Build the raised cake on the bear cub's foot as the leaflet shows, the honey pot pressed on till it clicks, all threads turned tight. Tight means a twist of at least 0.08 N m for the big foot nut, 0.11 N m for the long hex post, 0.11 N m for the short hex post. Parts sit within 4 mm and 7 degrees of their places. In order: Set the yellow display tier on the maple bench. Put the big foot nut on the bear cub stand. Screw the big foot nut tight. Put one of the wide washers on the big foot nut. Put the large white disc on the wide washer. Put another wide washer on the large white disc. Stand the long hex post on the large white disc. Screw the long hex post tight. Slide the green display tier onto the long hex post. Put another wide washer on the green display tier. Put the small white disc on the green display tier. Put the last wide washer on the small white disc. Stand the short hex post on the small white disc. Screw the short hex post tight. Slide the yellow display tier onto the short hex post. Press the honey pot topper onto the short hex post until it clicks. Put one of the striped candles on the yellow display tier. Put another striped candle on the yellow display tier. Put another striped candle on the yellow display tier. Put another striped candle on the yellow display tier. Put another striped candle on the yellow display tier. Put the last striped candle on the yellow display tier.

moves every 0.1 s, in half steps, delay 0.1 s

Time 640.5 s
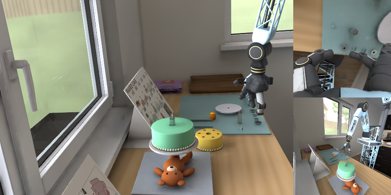C518 R613634581500599510502490599044t500464658i530621660m500531660r470621660e635455550

R512538508t500501499i500504497m500501500r500503497
R503518503i500504497m500499500r500502498
Rt500501499m500504502r500505496
Ri500504496
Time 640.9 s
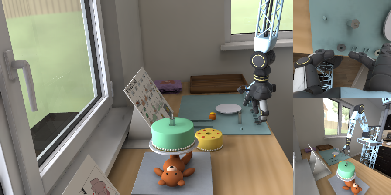C518 R616640583501599510503490599040t500466658i530622659m500529659r470620661e632459554

Ri500502498m500502501
hold
hold
hold
R501514502
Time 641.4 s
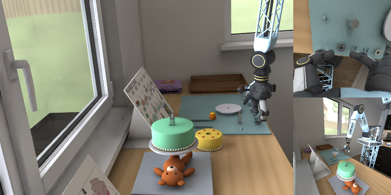C518 R616640583500599510503490599042t500466658i530625657m500531660r470625657e632459554

R499528503
R499534503
R499530503
R502522499
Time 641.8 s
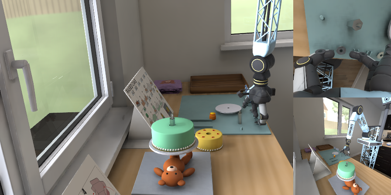C518 R615646583501599510503490599042t500466658i530625657m500531660r470625657e628464558

R500516500
hold
hold
R502500499
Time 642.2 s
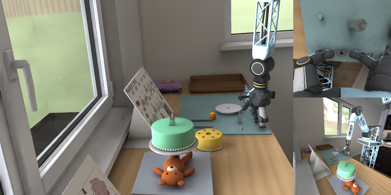C518 R615648583501599510503490599042t500466658i530625657m500531660r470625657e627465559

hold
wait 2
Rt500505500m500496500
Rt500508500m500493500
Rt500511500m500490500
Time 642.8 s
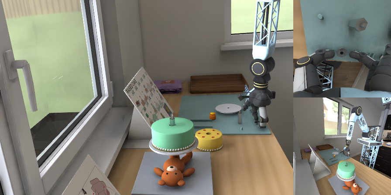C518 R615648583500599510503490599036t500469658i530625657m500528660r470625657e627465559

Rt500500499m500499499
Rt500501499i500496503m500497498r500497503
Rt500497499i500499500m500498499r500499500
Rt500500499i500497502m500495499r500497502
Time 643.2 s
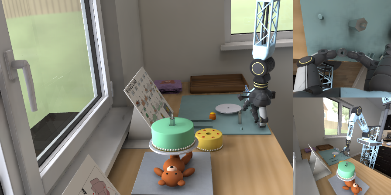C518 R615648583500599510503490599028t500473658i530622659m500523659r470624658e627465559

Rt500501499i500494505m500495499r500494505
Rt500503500i500503498m500499501r500504497
Rt500501501m500501501
Rt500502500i500502499m500498500r500506495
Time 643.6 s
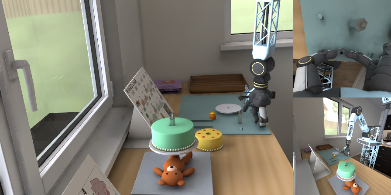C518 R615648583500599510503490599025t500473657i530623658m500521660r470620661e627465559

Rt500502499i500492506m500496498r500499501
Rt500503499i500493506m500494498r500494505
Ri500492506r500492506
Ri500492506r500493505
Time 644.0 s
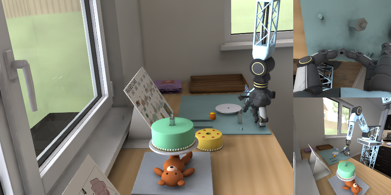C518 R615648583500599510503490599024t500474657i530617663m500521660r470617664e627465559

Ri500492506m500495498r500495504
Ri500492505r500494504
R500496500i500494504r500494504
R500488500i500495503r500497502
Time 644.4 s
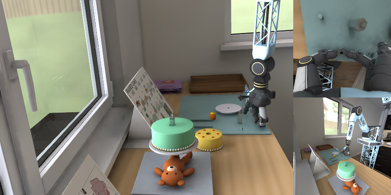C518 R615648583500599510503490599024t500474657i530607670m500520660r470609669e627465559

R499476498t500503499i500495503r500497502
R494464496t500503499i500497502m500495498
R476452483500502500500i500497501r500498501
R452444465498504501500e525466426
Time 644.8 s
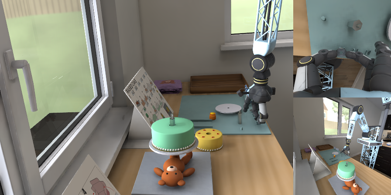C518 R614641582500599510503490599022t500474658i530603673m500519659r470606671e631460553

R432442447498506501500r500499500e522470412
R423446440497508499500i500498501r500498501e516480408
R419450439497508499500
R418454437498506501500r500496502
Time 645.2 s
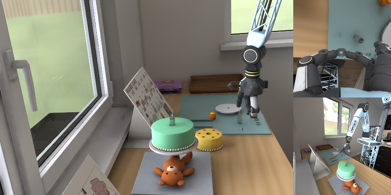C518 R599630570501600508509492599022t500474658i530601673m500519659r470605672e635455536

R418454437498506501500
R418456437498508501500
R418456437497508499500r500498501
R418456437498506501500
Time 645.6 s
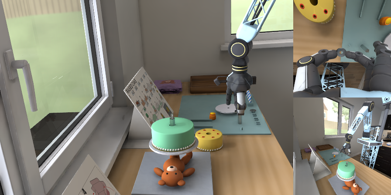C518 R582620557501600507514493599022t500474658i530600674m500519659r470601673e637455522

R418456437498506501500
R418456437496508501500
R418456437496508501500
R419456439498506501500
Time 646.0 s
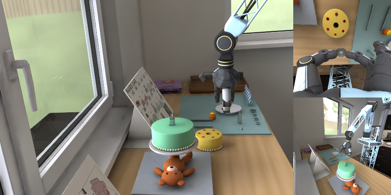C518 R565611544501600505520494598022t500474658i530600674m500519659r470601674e638456513

R418456437498506501500
R418456437496508501500
R418456437496508501500
R419456439496506501500
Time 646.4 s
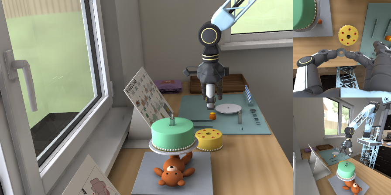C518 R548602531501600504525496597022t500474658i530600674m500519659r470601674e635461507

R420456437496506501500
R420456439496508501500
R419456439496508501500
R418456437496506501500
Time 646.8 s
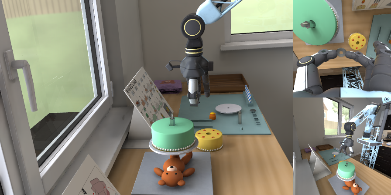C518 R531593518501600502530498595022t500474658i530600674m500519659r470601674e631467503

R418456437496506501500
R419458439497508503500
R433476449
R455504466498504501500
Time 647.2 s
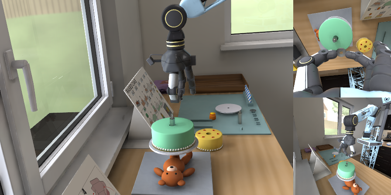C518 R515585505500600501534499594022t500474658i530600674m500519659r470601674e624476500

R476520483
hold
hold
hold
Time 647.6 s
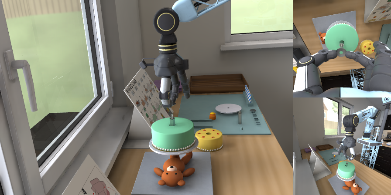C518 R512587503501600500535499594022t500474658i530600674m500519659r470601674e621480500

hold
hold
hold
hold
R500512500498500501500
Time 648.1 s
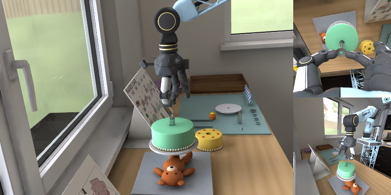C518 R512587503500600500535500594022t500474658i530600674m500519659r470601674e621480500

R498522501
R499530503498500501500
R501530502
R503528501
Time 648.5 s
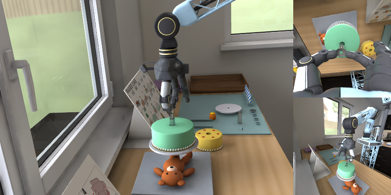C518 R512593503500600499535501594022t500474658i530600674m500519659r470601674e620482500

R500522500
R498518501
R500514500
R500516500
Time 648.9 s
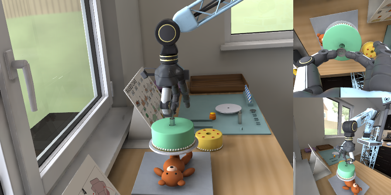C518 R512597503500600499535501594022t500474658i530600674m500519659r470601674e619484500

R500520500
R501520502
R501514502
R501506502
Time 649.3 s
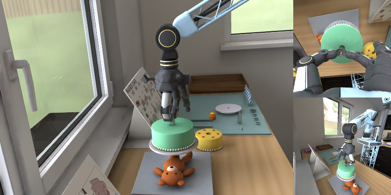C518 R512601503500600499535501594022t500474658i530600674m500519659r470601674e618485500

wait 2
R500502500t500502499m500498499
Rt500501500m500499500
Rt500499500m500501500
hold
Rt500498500m500502500
Rt500497500m500502500
Rt500493501i500502499m500506500r500502499
Rt500491501i500513492m500512501r500512492
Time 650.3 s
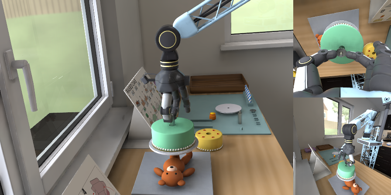C518 R512601503500600499535501594026t500472657i530600674m500521659r470601674e618486500

Rt500494500i500516490m500510501r500516490
Rt500498500i500518488m500505501r500516489
Ri500513491r500512491
Rt500501500i500509493r500509493
